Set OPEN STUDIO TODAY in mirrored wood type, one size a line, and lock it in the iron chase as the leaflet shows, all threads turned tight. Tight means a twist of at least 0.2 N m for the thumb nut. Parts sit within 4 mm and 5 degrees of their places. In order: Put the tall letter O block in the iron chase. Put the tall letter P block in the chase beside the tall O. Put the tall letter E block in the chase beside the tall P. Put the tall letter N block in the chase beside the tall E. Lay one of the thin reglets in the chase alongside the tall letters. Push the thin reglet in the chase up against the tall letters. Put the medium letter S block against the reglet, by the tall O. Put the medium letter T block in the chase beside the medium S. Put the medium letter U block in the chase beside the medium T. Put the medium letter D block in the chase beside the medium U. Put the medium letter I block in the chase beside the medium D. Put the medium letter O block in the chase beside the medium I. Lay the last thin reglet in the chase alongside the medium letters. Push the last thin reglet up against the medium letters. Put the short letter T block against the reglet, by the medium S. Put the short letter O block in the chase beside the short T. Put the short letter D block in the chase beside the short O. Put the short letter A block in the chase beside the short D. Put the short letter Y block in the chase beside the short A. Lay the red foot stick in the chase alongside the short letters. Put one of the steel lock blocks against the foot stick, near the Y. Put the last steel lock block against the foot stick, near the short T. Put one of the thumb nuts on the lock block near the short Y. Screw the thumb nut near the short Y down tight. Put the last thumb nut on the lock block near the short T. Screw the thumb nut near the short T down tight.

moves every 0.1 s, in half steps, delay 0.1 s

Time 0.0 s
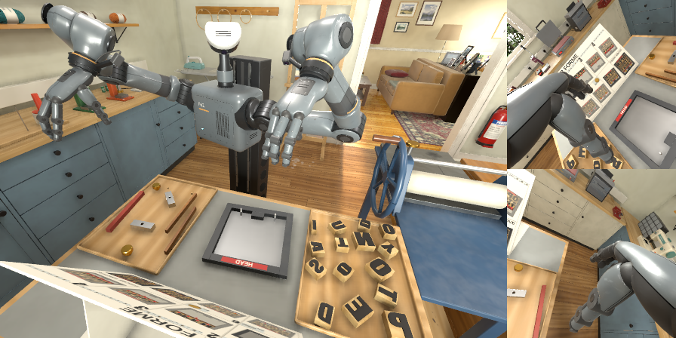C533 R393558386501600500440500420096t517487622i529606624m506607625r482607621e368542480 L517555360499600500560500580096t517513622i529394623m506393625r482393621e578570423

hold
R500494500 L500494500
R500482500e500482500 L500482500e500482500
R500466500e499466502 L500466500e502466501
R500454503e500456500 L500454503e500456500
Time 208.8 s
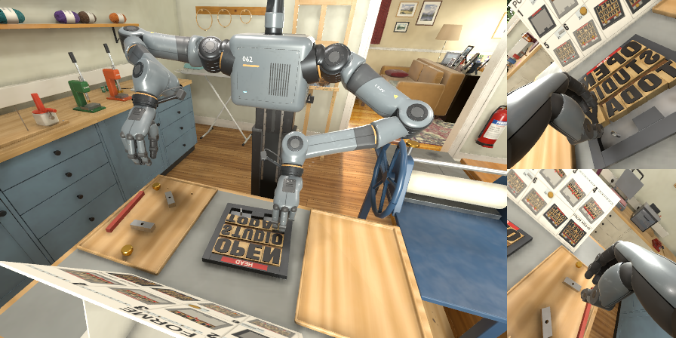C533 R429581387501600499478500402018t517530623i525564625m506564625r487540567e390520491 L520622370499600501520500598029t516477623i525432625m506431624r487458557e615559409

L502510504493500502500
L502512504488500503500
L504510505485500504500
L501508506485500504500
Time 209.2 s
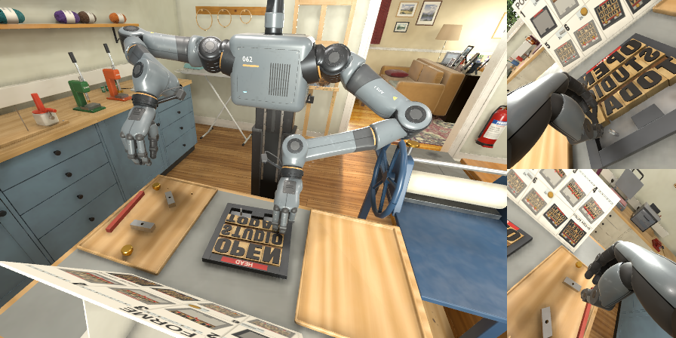C533 R429581387501600499478500402018t517530623i525564625m506564625r487540567e390520491 L521625371498600496520505598029t516477623i525432625m506431624r487458557e616560411

L501506506488500503500
L500504503492500501500
L502502501
hold
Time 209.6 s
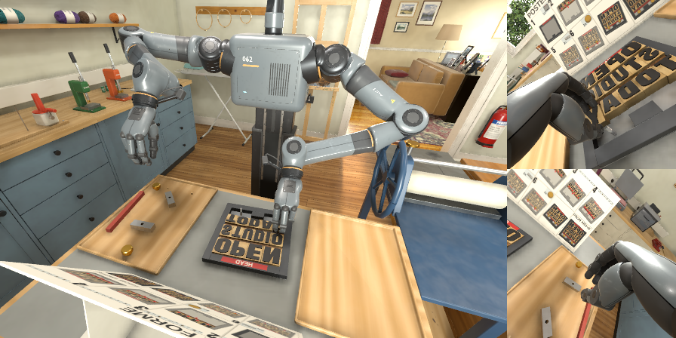C533 R429581387501600499478500402018t517530623i525564625m506564625r487540567e390520491 L521626371496599487520514597029t516477623i525432625m506431624r487458557e616563413

L500500500
R499502502500502500500 Lt502490498i500506499m500504499r500499500
R493508502500512500500 Lt501496500i500502500m500501500r500499500
R485520507499524502500 L500498500t500501500i500499500m500499500r500501500
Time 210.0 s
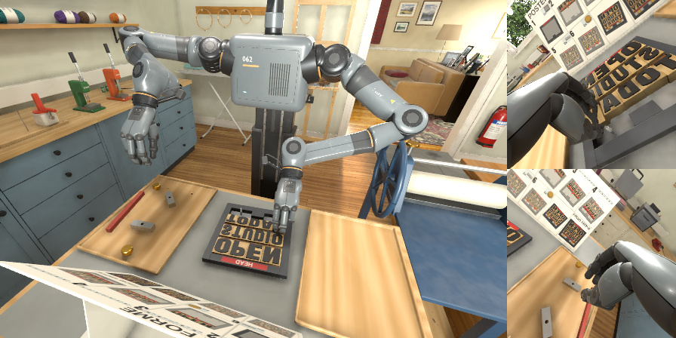C533 R428581387501600499478500402018t517530623i525564625m506564625r487540567e390520491 L521626371496599486520514597029t516477623i525431625m506431624r486458557e616563413

R470538510497546500500 Lt500501500i500499500m500499500r500501500
R458556514497566500500 Lt500502500i500498500m500498500
R452566514496578502500 Lt500502500i500498500m500498500
R451568516496582505500 L500498500t500503500i500497500m500497500
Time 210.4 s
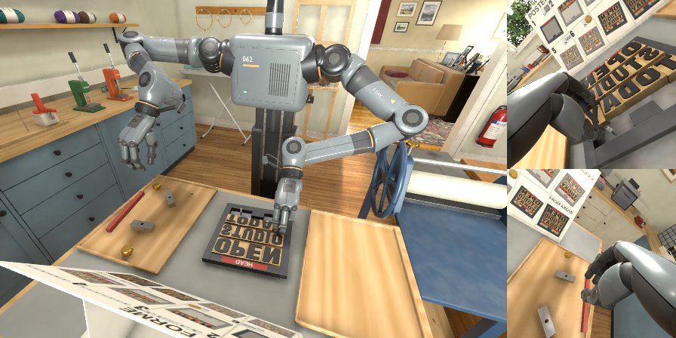C533 R422589389500600498448499415018t517530623i525564625m506564625r487540567e389525490 L521626371496599486520514597033t517479624i526429625m506429625r487458557e616563413

R448570516499584504500 Lt500502500i500497500r500501503
R448572516499586504500e509568457 L500498500499500502500t500501500r500501505
R451568516499584504500e516564452 L500498503488500503500m500499500r500500506
R452564514501578506500e518560459 L501498506476500505500r500501506
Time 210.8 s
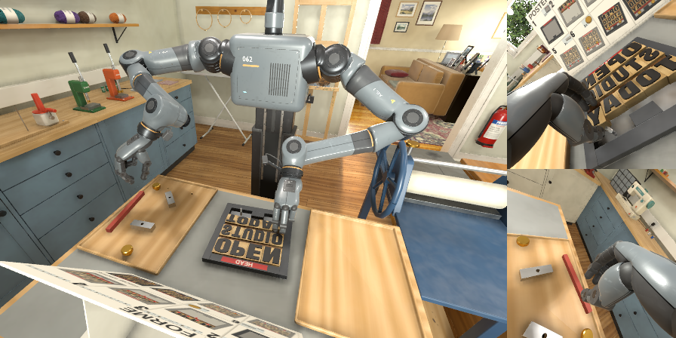C533 R411604393497600498408497461018t517530623i525564625m506564625r487540567e391540482 L521625371495599486520515597039t516481624i526426625m506426625r487459560e617563413

R461558513501564506500e518552466 L501498506475500504500r500501505
R470550510499550504500 L499498502478500503500
R481542506500532503500 L497500490e496504499
R490534503502516501500 L497500483e494496491
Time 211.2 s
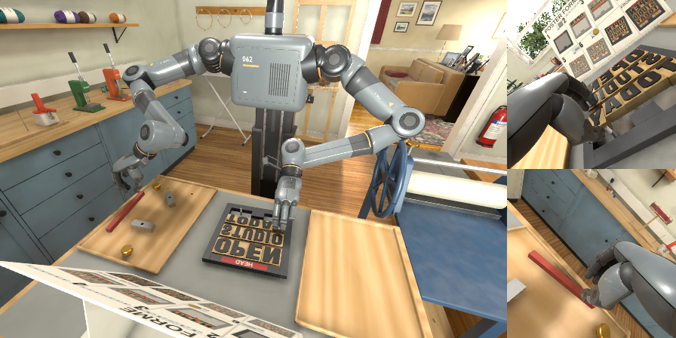C533 R402617395494600499401494509018t517530623i525564625m506564625r487540567e394551475 L521625371493595470519531593039t516481624i526426625m506426625r487460566e617566416

R496520502 L497492488
R499506502500502500500 L500484497500500500500
L500474503
L502468504
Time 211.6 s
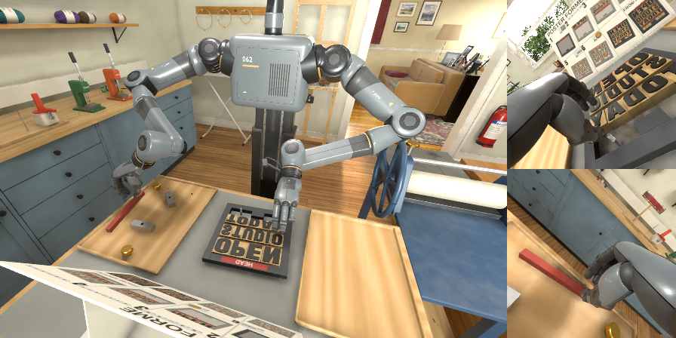C533 R401621396494600501402494517018t517530623i525564625m506564625r487540567e395554473 L520623369493595468519533593039t516482624i526426625m506426625r487460566e617565415

L502454501
L502440497
L513440492503500500500e518458493
L528452486504502498500e527446497
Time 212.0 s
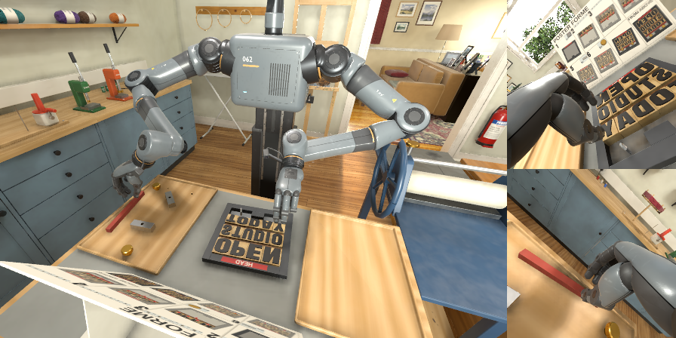C533 R401621396494600501402494517018t517530623i525564625m506564625r487540567e395554473 L520613369492594468519533593039t516482624i526426625m506426625r487460566e618561415

L546470474507502498500e538436508
L562488466511504498500e543424519
L579496456515506496500e547406527
L595500448516506495500e544398535
